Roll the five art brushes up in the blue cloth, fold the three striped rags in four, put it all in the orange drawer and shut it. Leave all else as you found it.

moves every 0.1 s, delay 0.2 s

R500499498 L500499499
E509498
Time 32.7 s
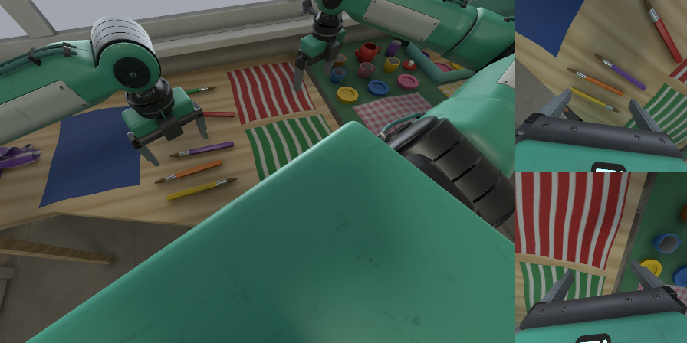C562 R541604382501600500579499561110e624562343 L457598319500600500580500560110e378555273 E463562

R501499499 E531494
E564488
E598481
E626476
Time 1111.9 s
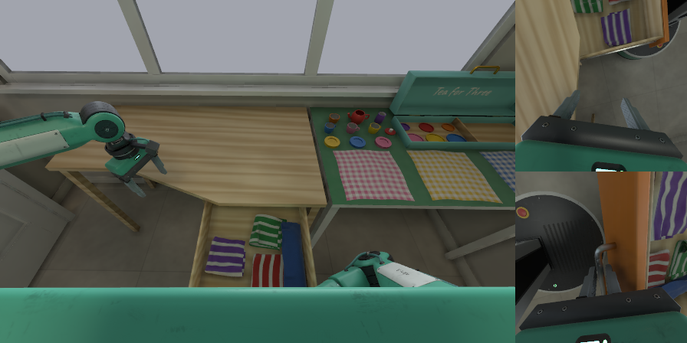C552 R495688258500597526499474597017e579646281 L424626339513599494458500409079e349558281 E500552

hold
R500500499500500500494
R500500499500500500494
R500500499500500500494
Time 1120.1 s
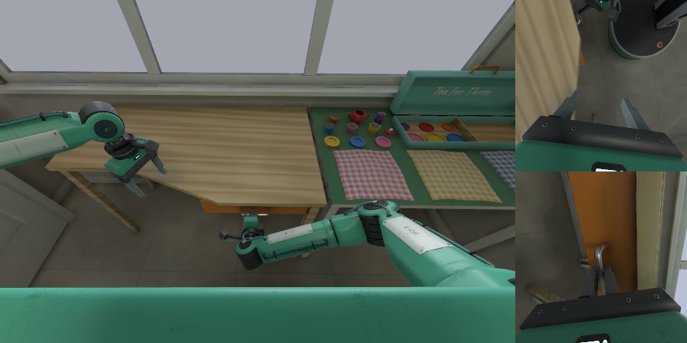C552 R495688346499551586500414551012e581626309 L424626339513599494458500409079e349558281 E500552

R501499499
hold
hold
hold
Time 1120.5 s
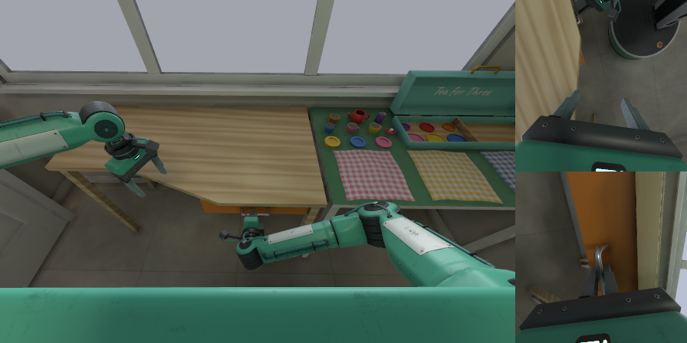C552 R495689345499551586501414551012e582627308 L424626339513599494458500409079e349558281 E500552

hold
R501499499500499499510
hold
R501499499500500499515
hold
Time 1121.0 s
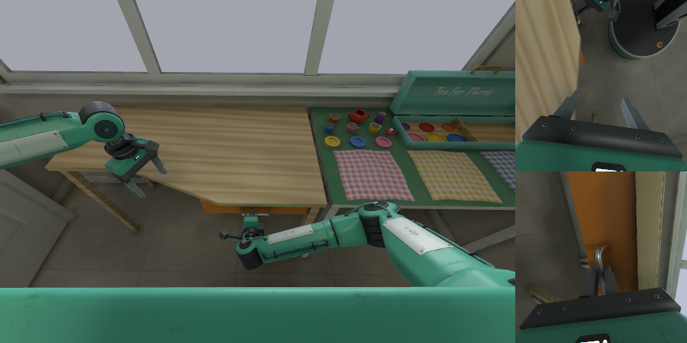C552 R495689345499551586501414551022e582627308 L424626339513599494458500409079e349558281 E500552

hold
R500498497
R500496494
R501494490
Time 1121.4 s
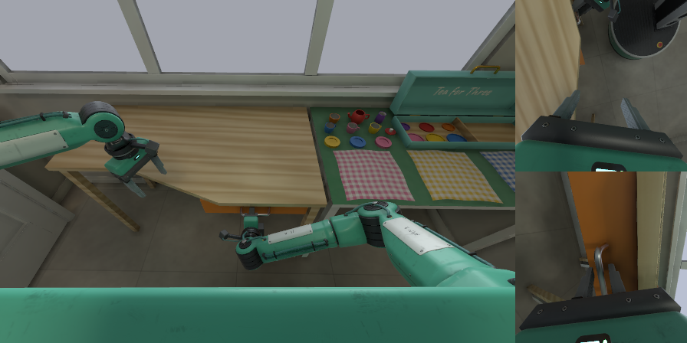C552 R495689345500551586500414551028e582627308 L424626339513599494458500409079e349558281 E500552

R501492487501500500503
R501490484e501499500
R501490483
R500490484
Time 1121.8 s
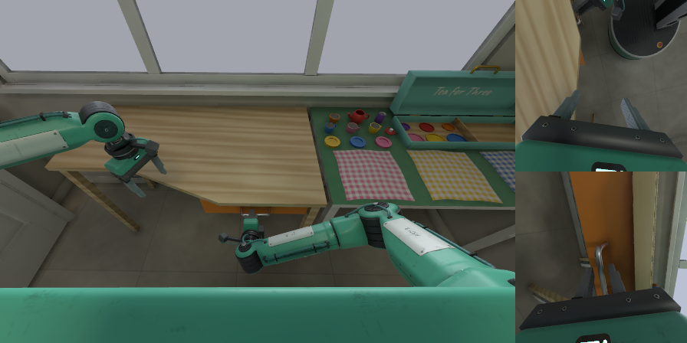C552 R495686341500551586500414551031e582627307 L424626339513599494458500409079e349558281 E500552

R501491483500500500506
R502490484499500501500
R503491484498499501505
R505491484497499500500
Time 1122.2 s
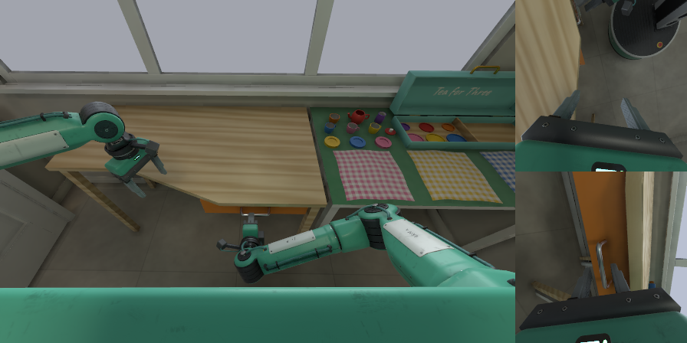C552 R496682335499551586500414551037e583628306 L424626339513599494458500409079e349558281 E500552

R507490482496499500505
R508489481495499501500e511497501
R510490481494499502505e513496501
R512490481493498502500
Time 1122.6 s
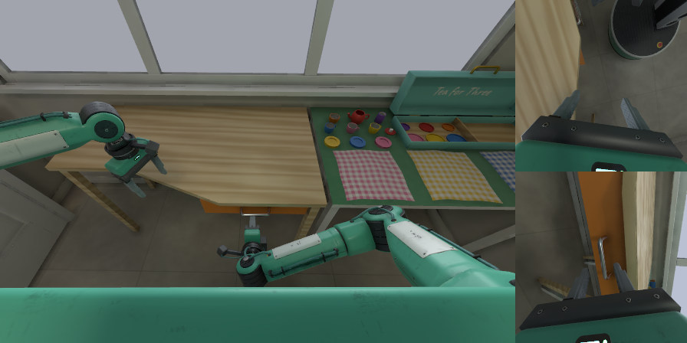C552 R498678327497556583500417556047e587628305 L424626339513599494458500409079e349558281 E500552

R513489481493498501505
R513489480492498501500
R513490480492498502504
R514490481492498502500
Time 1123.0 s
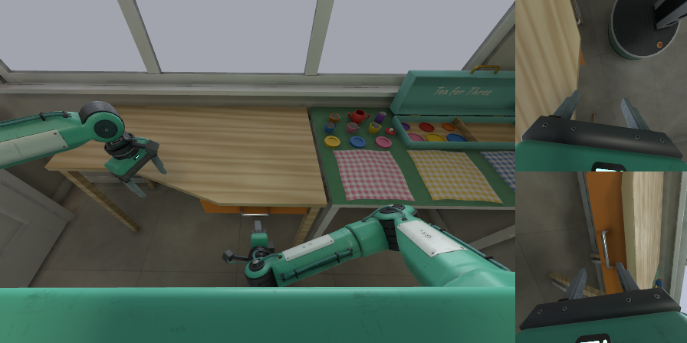C552 R502674320494563577500423563056e594626305 L424626339513599494458500409079e349558281 E500552

R514491482491498501505
R514491483491498501500e517491499
R513492484492498502505e517491499
R512492486493499502500
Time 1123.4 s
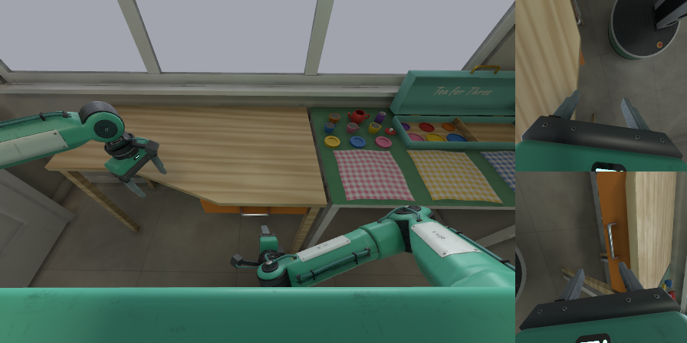C552 R508669312490573567499432574065e602623303 L424626339513599494458500409079e349558281 E500552

R511493487493499501505
R509494489494499501500
R508495491496499501505
R506496494497499501500
